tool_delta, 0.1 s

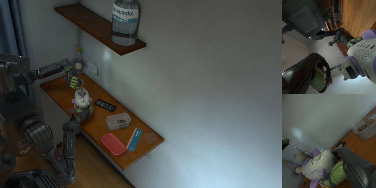R -227 1191 1293, -30 11 95, 95 3 30, 73, tips 16 3 125, 21 92 126, 4 90 125, -12 85 121, -28 104 102. L -226 1037 1300, 92 16 -35, 35 3 93, 0, tips 15 -39 105, 19 -55 108, 7 -46 63, -10 -43 55, -22 -41 51. Base. Camera 1271, 9 62 78, 99 -14 0

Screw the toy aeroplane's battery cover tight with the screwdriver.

R499501500500500500485t502554487i499463495m501480497r500500500l500501499 L493500499484496501500t507474481i509531467m500500499r500500500l501500500 B500500500
